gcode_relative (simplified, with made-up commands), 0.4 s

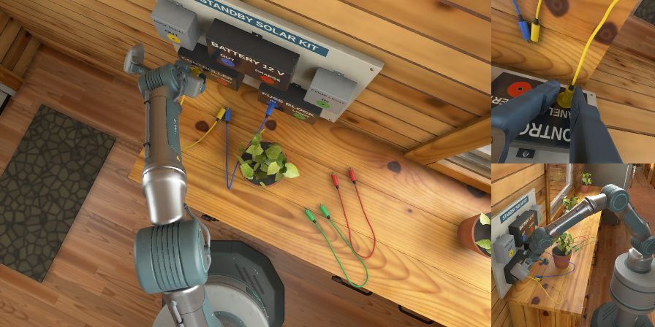R 310 672 123, 30 33 -90, -63 77 7, 24. Base. Camera 254 255 1154, 7 13 -99, 87 -49 0

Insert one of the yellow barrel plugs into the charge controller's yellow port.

G91 G1 X-25.3 Y-23.7 Z12.8 A0.0 B-2.8 C-0.5 S23.9
